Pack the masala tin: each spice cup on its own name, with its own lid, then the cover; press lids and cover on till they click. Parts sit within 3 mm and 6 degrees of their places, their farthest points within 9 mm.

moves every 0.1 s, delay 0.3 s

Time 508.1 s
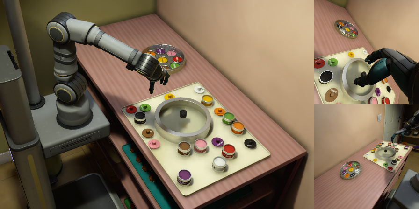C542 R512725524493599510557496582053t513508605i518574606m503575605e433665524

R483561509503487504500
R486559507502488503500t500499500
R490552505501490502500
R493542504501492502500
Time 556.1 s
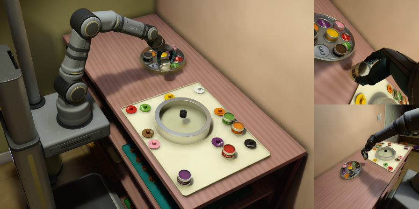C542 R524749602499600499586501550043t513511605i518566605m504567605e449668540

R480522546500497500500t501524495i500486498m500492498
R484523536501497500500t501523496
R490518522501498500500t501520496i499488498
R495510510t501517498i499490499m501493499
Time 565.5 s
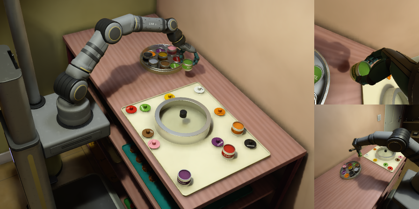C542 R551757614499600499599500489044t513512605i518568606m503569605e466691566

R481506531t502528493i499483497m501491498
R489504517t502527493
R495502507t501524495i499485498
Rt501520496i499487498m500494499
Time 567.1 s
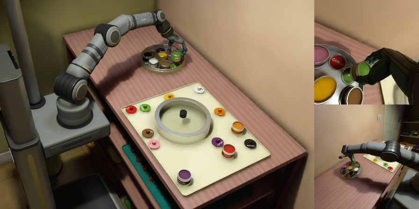C542 R540760634499600499599501489042t513512605i518567605m503568605e463702576

R500516501499500500500m500495499
R500524501t501514498i499492499
R500525500
R500520499t501515498i499491499
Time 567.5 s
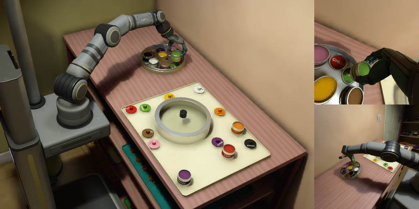C542 R540761634499600499599500489043t513512605i518567606m503568605e463702576

R500514499t501517497i499490498m501494499
R501509499t500509499i500495500m500497500
R501505499t500499500i501500500m499500500
R501503499i500501500m500501500
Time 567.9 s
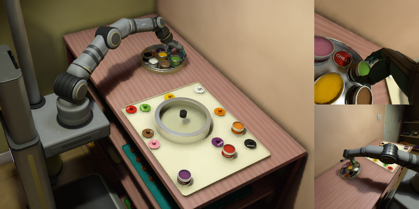C542 R540769635499600498599500489043t513512605i518567605m503568605e464706577

Rt500498500i500501500m500502500
Rt500499500i500502500m500502500
Rt500498500i500503500m500503500
Rt500494500i500505500m500505500
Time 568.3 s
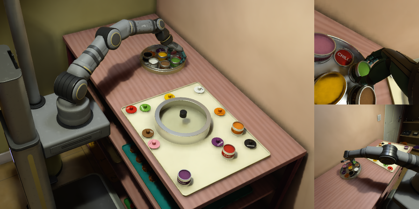C542 R540771635500600498599500489046t513510605i518569605m503569605e464707578

Rt500495500m501504500
hold
Rm501502500
R501494498
R502484495
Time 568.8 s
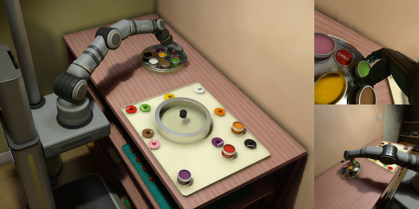C542 R540771635500600498599500489056t513505605i518574606m503574605e464707578

R506477485500501500500t500497500i500503500m500503500
R511477468m500502500
R517482453500502499500
R520488444
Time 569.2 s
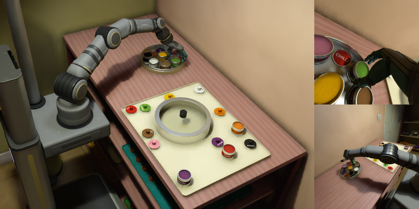C542 R541768634499600498599500489058t513504605i518574606m504575605e464706577

R521493442500502499500e501470474
R522496440500502499500
R521499440500502499500
R522499440500502498500
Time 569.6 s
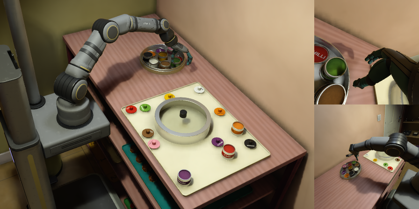C542 R546762617500600499599499487062t513502605i518577606m504577605e462694571

R522500440499502498500
R522499440499502499500
R522499440500503499500
R522499441
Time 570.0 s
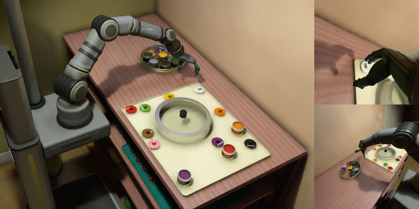C542 R553762596502600499599497484063t513502605i518577606m504577605e463686562

R522500441500502499500
R522500441500502498500
R522500440500502498500
R522499440500502498500
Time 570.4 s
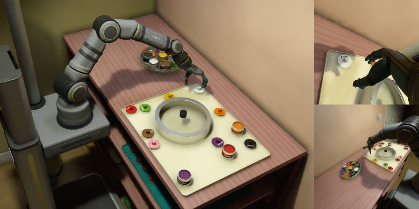C542 R560762574504600498598496482063t513502605i518577606m504577605e465682554

R522499440499502499500
R522500441499502499500
R522500440500503499500
R522500440500502498500
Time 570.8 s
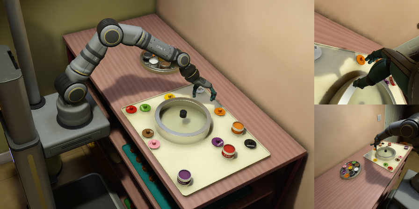C542 R568762552506600498598494479063t513502605i518577606m504577605e469681546

R522499440500502498500
R522500441500502498500
R522500441500502499500
R522501441500502499500
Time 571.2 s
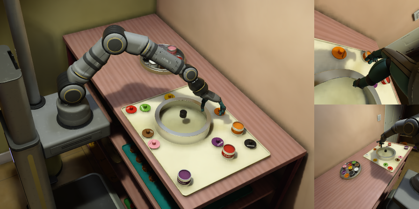C542 R575762530507600497597493477063t513502605i518577606m504577605e474682536

R521502442500502498500
R520504443500502498500
R518506450500502498500
R515507459
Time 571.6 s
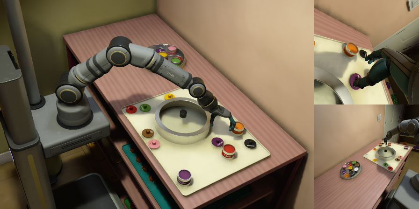C542 R582762508508600497596492474063t513502605i518577606m504577605e480686524

R510506473500501499500
R505503485
hold
hold
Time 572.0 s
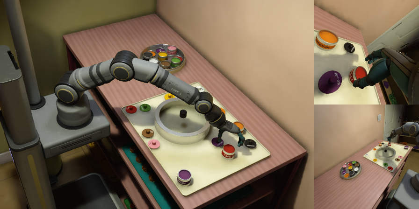C542 R587764491510600497596490472063t513502605i518577606m504577605e484693513

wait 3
R500500502
R499500502
R499500502
hold
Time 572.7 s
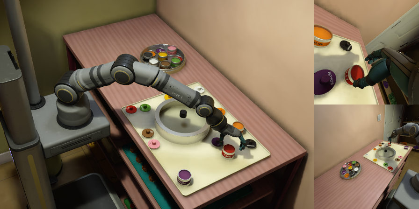C542 R588765489510599497595490472063t513502605i518577606m504577605e485695511

hold
hold
R499510501
R499519501t500501500i500498500m500497500
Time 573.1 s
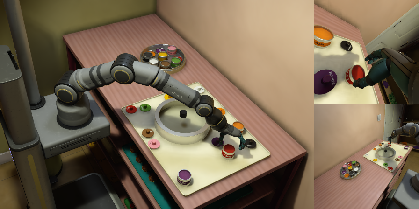C542 R588765489510599497595490472063t513502605i518577606m504577605e485695511

R499521501t500507500i500493500m500492500
R500516500t500511500i500489500m500490500
Ri500496500m500495500
Rt499503500i500496500m500496500
Rt500512499i499491499m500495499
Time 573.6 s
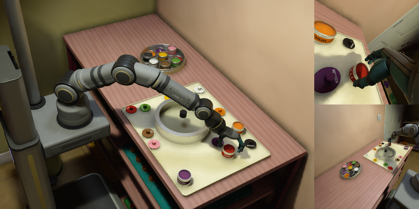C542 R588770489510599497595490472058t513503605i518574606m504574605e486697511

R500501500t502534491i499477495m500488497
Rt506551477i499466488m500481494
R500499500
R500491500t505546479m501479494
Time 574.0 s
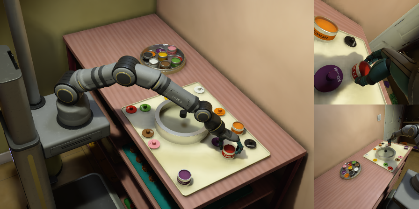C542 R588772489510599497595489472045t513510605i518567606m504568605e487697511

R500480501t504540485i495473492m501483496
R499466504t504532490i495478494m501485497
R497459510500499500500t504525494i495483497m500488498
R492466527500496500500t503517497i497488498m501491498
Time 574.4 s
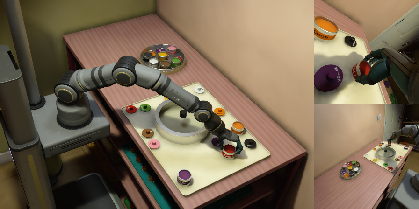C542 R588771489510599497595490472041t513513605i522565605m503568605e487697511

R486479544500494500500t501510499i497493499m501494499
R482491557500493501500t500508499i498494499
R481497560500493501500t499507499i499496499m501495499
R481499560500492500500t499506500i500498500m501496500
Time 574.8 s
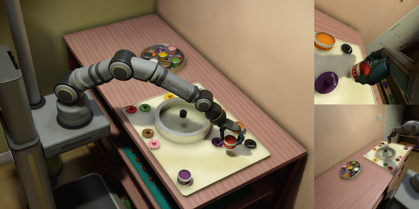C542 R587759493510599497596490473042t514511605i519566605m502567605e483691513

R481500561500492500500t499509499i500497500
R481500561500492500500t500515498i500493499m501494499
R481499560500492501500t501523496i499487498m500490498
R481499560500492500500t501527494i499484497m500488497e488492520
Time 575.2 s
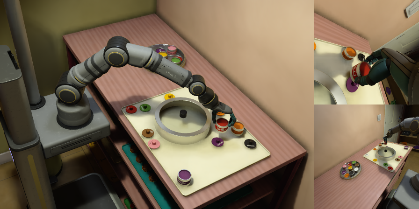C542 R581757514510599498598490482044t514509605i518565605m503567605e478683522

R481499560500493500500t500524495i499486497m500489497
R481500560500493500500t500519497i500490499m501491498
R481500560500492501500t499515498i500492499m501493498
R481500560500492501500t499511499i500495500m501494499
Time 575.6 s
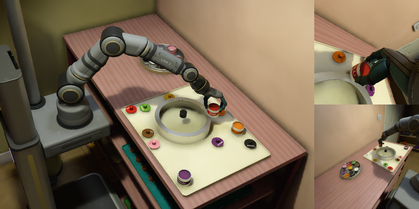C542 R575757536510599499599490492042t514510605i517565605m503566606e473680531

R481499560500492500500t499509499i500496499m500495498
R481499560500492500500t499507500i500497500m500495499
R481499560500492500500i500498500
R481500560501493500500t500512499i499495500
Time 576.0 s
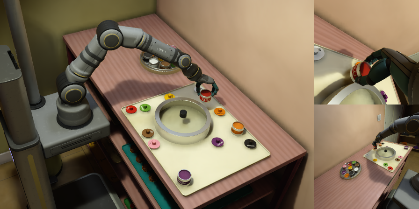C542 R569757558510600499599490502043t513510605i518565605m504567606e469678539

R481500560501493500500t501519497i499491498m500492498
R481500560500492500500t502528494i499485497m500489497
R481499560500492500500t501526494i500486497
R481500559500492500500t501521496i500489498m501491498
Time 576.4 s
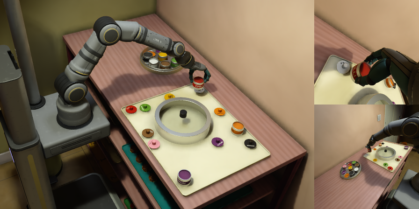C542 R562757581510599500599490511044t513509605i518565606m504567606e467679548

R481499559501492500500t500516498i500492499m501492499
R482500559500492500500t500512498i499494499m501494498
R482500559500493500500t500509499i499496500m500494499
R482500560500493500500t500507500i500497500m500495499
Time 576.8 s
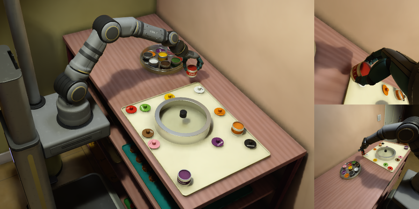C542 R556757603510599501597490520042t513511605i518565605m503567605e465683556

R481499560501492500500t500509499
R482500558501492500500t500514499i500494499m501494499
R483502553501493500500t500519497i499491498m501492498
R486506543500494500500t501521497i499489498m500491498
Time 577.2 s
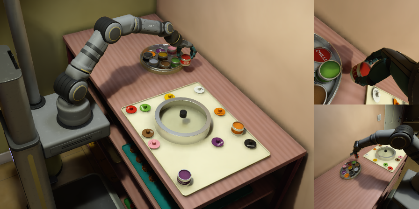C542 R550757625510600502595490529044t513509605i517565606m503567605e466689564

R490509531t501520497i499490498m500491498
R495507517501498500500t501518497
R498503506501499500500t501516498i500492499m501492498
Rt500515498i500493499
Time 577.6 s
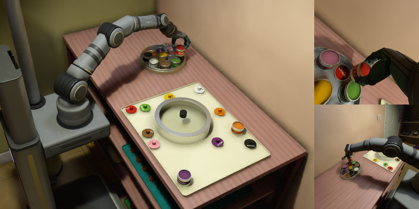C542 R545758645509600503592490538043t513510605i518565605m504567605e467700572

Rt500514498m500493498
hold
R501499499i499494499
Rt500516498i499493499
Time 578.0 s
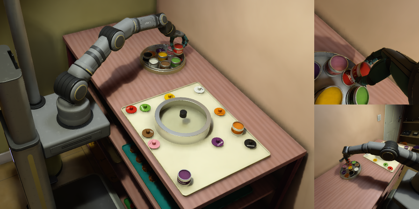C542 R543760649509600504591490540043t513510605i518565605m504567605e468705574

R501505500499500500500t501517498
R502516501498500501500i500492499
R502524502498500501500
R502525501t500516498
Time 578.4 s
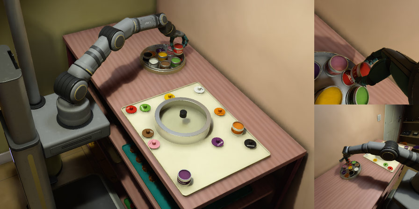C542 R543760649509599504591490540043t513510605i517565605m503566605e468705574

R501520500
R500514499
R500509499t500508499i500496499m500496499
R500505499t501500500i500500501m500499500
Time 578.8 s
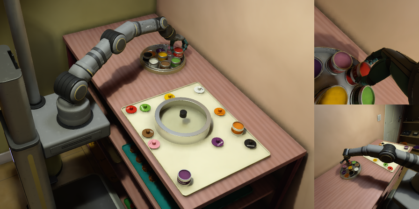C542 R544767650508600502591492540043t513510605i518565605m503567605e469710575

R500503499t500499500i500501500m500501500
Rt500499500i500502500m500502500
Rt500499500i500502500m500503500
Rt500498500i500503500m500503500
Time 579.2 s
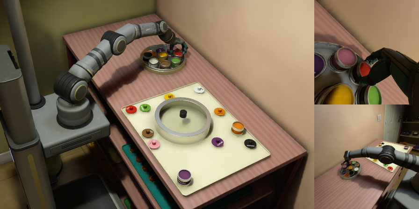C542 R544772650508600502591492540044t513509604i518565605m503567605e469711576

Rt500495500i500507500m500505500
Rt500497500
hold
hold
R501499498
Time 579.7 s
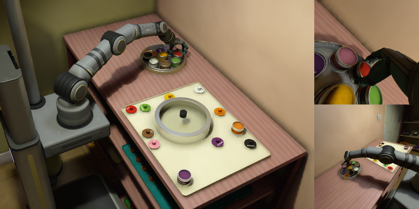C542 R544772650508600502591492540052t513506605i518570606m503571605e469711576

hold
hold
hold
R501489497
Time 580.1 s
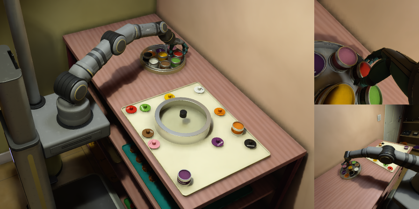C542 R544772650508600502591492540057t513504605i518574606m503574605e469711576

R504479492500502500500t500497500i500503500m501503500
R511475477501505501500
R519478462501508501500
R525485450502509501500m500501500
R527490445502510501500
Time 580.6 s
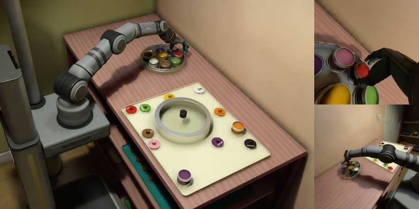C542 R544769649508600502592492539058t513504605i518574606m503574605e469709575

R528495443503511501500
R528497443503511501500
R528499443503511501500
R529499443502511501500
